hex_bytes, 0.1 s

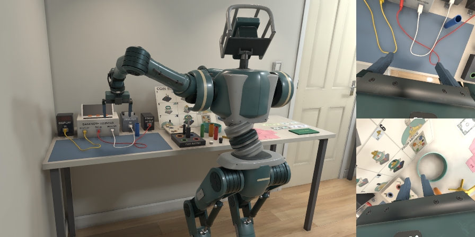R 160 275 1533, 4 96 26, 98 0 -18, 28. L -294 283 1168, -9 97 24, 94 1 33, 110. Base. Camera 460, 1 24 97, 100 -3 0

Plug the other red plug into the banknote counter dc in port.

done
